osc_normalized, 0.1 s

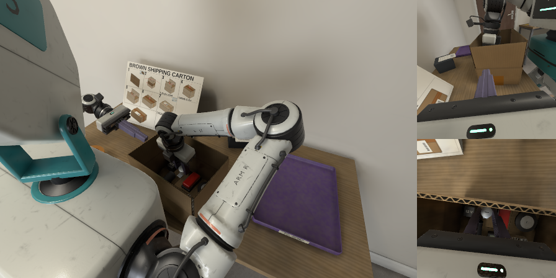R 388 -12 47, 21 4 -98, -16 -99 -7, 33. L 387 154 134, 1 -95 -31, -100 -1 0, 0. Base. Camera -8 -306 642, 67 32 -67, 45 -89 3

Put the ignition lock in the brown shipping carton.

[0.000, 0.001, -0.002, 0.000, 0.000, 0.000, 0.64, 0.000, 0.000, 0.000, 0.000, 0.000, 0.000, 1.00, 0.000, 0.000, 0.000]
